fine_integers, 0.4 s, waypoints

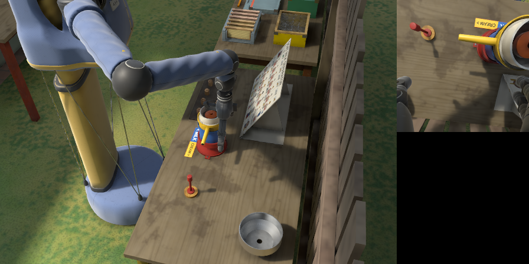R 641 -405 239, 0 0 -100, 10 99 0, 152, tips 0 -104 169, 15 105 169, -15 105 168. Base. Camera 698 -1681 1507, -9 70 -71, 100 9 -4
64133,-40520,23880,-1591,-31345,-23,15230,0,-10438,16886,1517,10490,16878,-1517,10472,16835,0,0,0

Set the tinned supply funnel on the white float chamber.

69592,-53945,20564,-1622,-31412,37,15230,0,-10518,16816,1517,10444,16929,-1517,10375,17032,-3,-3,-1
